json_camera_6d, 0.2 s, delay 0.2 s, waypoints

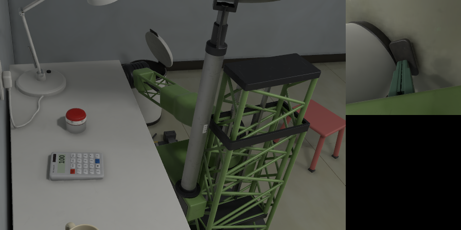R -316 22 2699, 29 50 82, -77 63 -11, 0. Base. Camera 1650, 12 -80 -58
{"arm": {"position": [-0.316, 0.022, 2.699], "rotation": [0.569, 0.595, -0.567, -0.770, 0.628, -0.113], "gripper": 0.000}, "base": [0.000, 0.000, 0.000]}

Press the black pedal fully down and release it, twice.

{"arm": {"position": [-0.314, -0.010, 2.673], "rotation": [0.568, 0.597, -0.567, -0.770, 0.628, -0.112], "gripper": 0.000}, "base": [0.000, 0.000, 0.000]}
